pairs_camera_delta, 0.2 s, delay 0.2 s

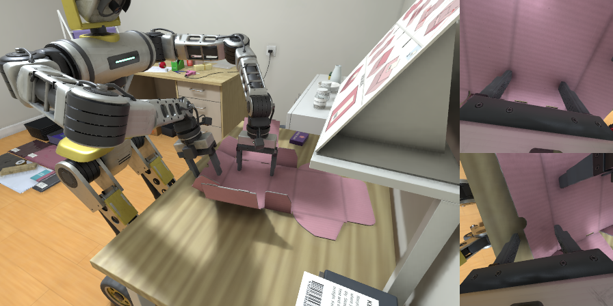R -70 58 754, 32 83 45, 89 -11 -43, 70. L 83 52 790, 0 88 47, -96 -14 25, 95. Base. Camera 473, -1 -85 -52

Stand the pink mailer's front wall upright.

R: position x=+20 y=-4 z=-15 rotation rx=+1.2 ry=-0.9 rz=-0.7 | L: position x=-3 y=+10 z=+10 rotation rx=+0.2 ry=+0.3 rz=+0.2 grip=+1 | base forward=+0 left=+0 turn_left=+0.0
